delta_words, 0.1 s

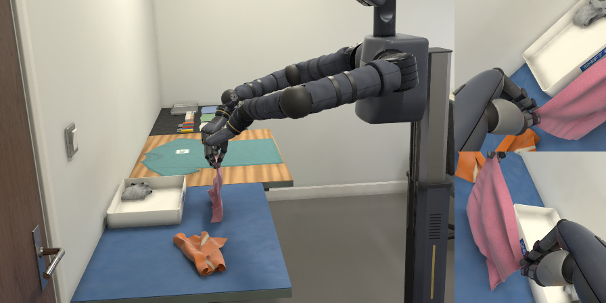R -76 550 2044, -6 100 -7, -65 -9 -75, 0, tips 13 40 125, 20 50 125, 4 48 126, -13 47 122, -28 48 109. L -69 532 1817, -9 100 0, 99 9 -8, 0, tips 15 -40 125, 20 -52 126, 4 -48 126, -13 -47 122, -28 -49 110. Base. Camera 748, -1 26 97, 100 6 0

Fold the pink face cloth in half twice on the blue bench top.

R right 23 down 24 away 1 tipaway 0t504521492i499488495m501495497l500501500 L right 22 down 23 tipaway 0t502479492i499513495m500507497r500500500l500499500 B500500500
